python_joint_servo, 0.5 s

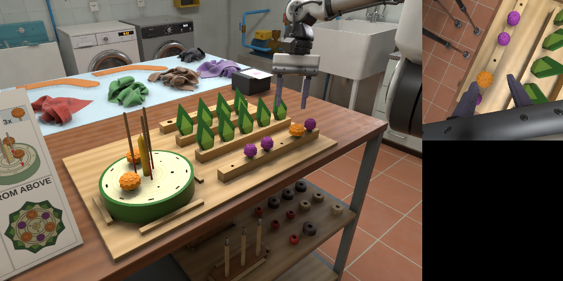R joints 82 109 -103 102 -53 82 63, 614 -210 972, -22 30 -93, 80 61 1, 51. Torso joints 678. Base. Camera 153 367 1273, 71 -50 -50, -59 -81 -3
arm.servo_j([1.440, 1.909, -1.803, 1.785, -0.916, 1.440, 1.105])
arm.gripper.move(0.051)
torso.move(0.678)
base.move(0.000, 0.000, 0.000)

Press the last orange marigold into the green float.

arm.servo_j([1.498, 1.881, -1.861, 1.803, -0.949, 1.364, 1.169])
